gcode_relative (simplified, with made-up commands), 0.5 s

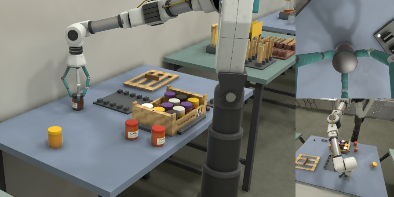R 649 -406 65, 0 0 -100, -99 14 0, 48, tips 0 -30 199, 26 15 199, -26 15 199. Base. Camera 131 1383 800, 10 -92 -37, -99 -12 3

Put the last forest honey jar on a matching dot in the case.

G91 G1 X-0.8 Y-0.3 Z43.2 A0.0 B0.0 C0.0 S32.6
M100 (thumb) 0.0 1.6 -0.4
M100 (index) -1.8 -1.2 -0.3
M100 (middle) 1.8 -0.7 -0.7
